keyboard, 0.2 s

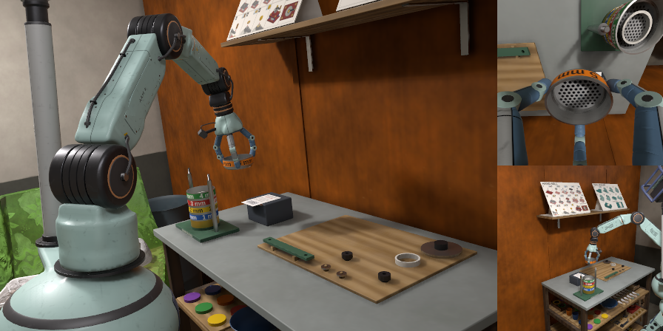R -66 258 1427, 14 99 10, 1 -10 100, 90, tips 0 -55 146, 45 25 146, -46 26 146. Base. Camera 498, -2 19 98, 99 12 0

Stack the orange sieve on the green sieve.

> a43 r1 w18 x15
